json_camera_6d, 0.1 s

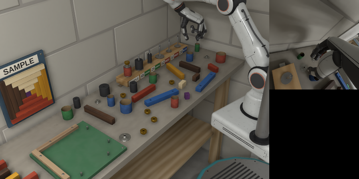R 340 -310 1783, 5 84 54, 100 -3 -5, 40, tips 21 36 177, 33 97 178, 9 97 178, -14 57 94, -30 56 85. Base. Camera 832, -5 -84 -54
{"arm": {"position": [0.340, -0.310, 1.783], "rotation": [0.023, -0.540, 0.841, 0.999, -0.029, -0.046], "gripper": 0.040, "thumb": [0.021, 0.036, 0.177], "index": [0.033, 0.097, 0.178], "middle": [0.009, 0.097, 0.178], "ring": [-0.014, 0.057, 0.094], "little": [-0.030, 0.056, 0.085]}, "base": [0.000, 0.000, 0.000]}

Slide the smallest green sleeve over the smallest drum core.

{"arm": {"position": [0.364, -0.315, 1.812], "rotation": [0.134, -0.539, 0.831, 0.990, 0.031, -0.140], "gripper": 0.040, "thumb": [0.021, 0.036, 0.177], "index": [0.033, 0.097, 0.178], "middle": [0.009, 0.097, 0.178], "ring": [-0.014, 0.057, 0.093], "little": [-0.030, 0.056, 0.085]}, "base": [0.000, 0.000, 0.000]}
